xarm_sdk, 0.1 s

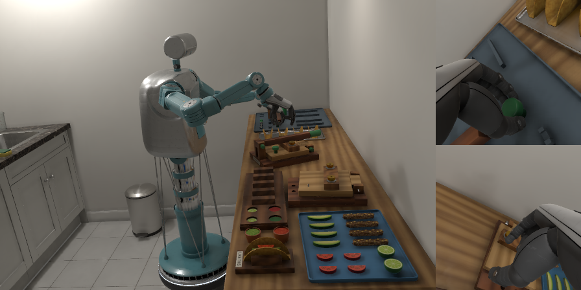R 563 -375 275, 3 16 -99, 97 -25 -1, 29, tips 15 17 124, 15 77 125, 6 43 74. L 548 488 31, 0 0 -100, -100 1 0, 26, tips 15 -25 124, 24 -65 125, 7 -66 125. Base. Camera 507 -1996 734, -14 94 -31, 99 11 -11
right.set_servo_cartesian([562.8, -374.8, 275.4, -179.5, -9.5, 75.4])
right.set_gripper_position(252)
right.move_thumb(14.5, 16.9, 124.2)
right.move_index(14.8, 77.5, 125.4)
right.move_middle(6.2, 43.2, 73.7)
left.set_servo_cartesian([548.2, 487.6, 31.4, 180.0, 0.1, -90.7])
left.set_gripper_position(226)
left.move_thumb(15.4, -25.1, 124.0)
left.move_index(23.9, -65.2, 125.5)
left.move_middle(6.5, -66.1, 125.3)
base.move(0.0, 0.0, 0.0)

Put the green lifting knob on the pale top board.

right.set_servo_cartesian([563.0, -374.5, 275.3, -179.5, -9.5, 75.4])
right.set_gripper_position(250)
right.move_thumb(14.6, 17.3, 124.2)
right.move_middle(6.2, 43.3, 73.9)
left.set_servo_cartesian([548.2, 487.6, 36.9, 180.0, 0.1, -90.7])
left.set_gripper_position(96)
left.move_thumb(16.1, -33.0, 122.2)
left.move_index(23.2, -61.1, 124.4)
left.move_middle(6.3, -61.9, 123.8)
base.move(0.0, -0.3, 0.0)
